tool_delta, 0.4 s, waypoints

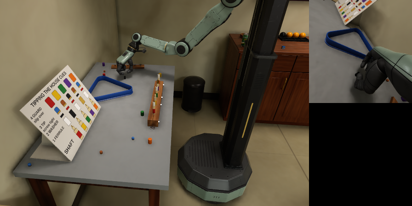R -203 728 1464, -1 100 -3, -81 -3 -59, 12, tips 22 35 129, 23 78 131, 8 53 89, -13 48 80. Base. Camera 767, 0 55 83, 100 -1 0

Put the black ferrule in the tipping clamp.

R492504512500499500501t500500500i500500500m500500500r500500500 B500500500
